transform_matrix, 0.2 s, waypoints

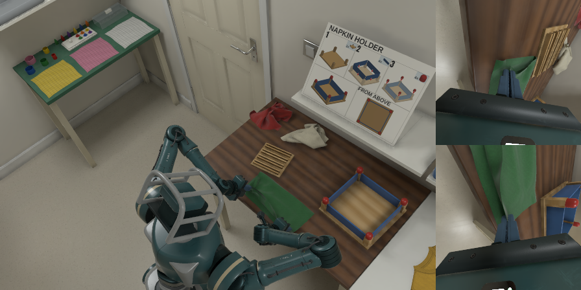R 397 -149 789, 66 -5 -75, 75 -6 66, 2. L 433 125 781, 66 -5 -75, 74 -6 66, 2. Base. Camera -169 -654 2369, 33 53 -78, 73 -67 -14
right matrix: 0.078 0.747 0.660 0.397 0.997 -0.056 -0.054 -0.149 -0.003 0.662 -0.750 0.789; gripper: 0.002
left matrix: 0.080 0.745 0.663 0.433 0.997 -0.058 -0.055 0.125 -0.002 0.665 -0.747 0.781; gripper: 0.002
base: 0.000 0.000 0.000

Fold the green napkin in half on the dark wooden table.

right matrix: 0.079 0.747 0.660 0.397 0.997 -0.056 -0.055 -0.149 -0.004 0.662 -0.749 0.787
left matrix: 0.080 0.746 0.661 0.432 0.997 -0.059 -0.054 0.125 -0.002 0.663 -0.748 0.780; gripper: 0.000
